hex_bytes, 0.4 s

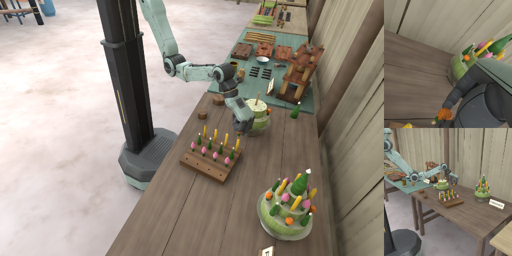R 229 649 728, 0 100 -1, 62 -1 -78, 8, tips 19 36 149, 21 74 150, 8 53 79, -14 51 70. Base. Camera 847, 2 66 75, 100 -2 0

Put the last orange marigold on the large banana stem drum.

D376597FA7EE7ED45AFFF800800800800800800800800800800800800800800800
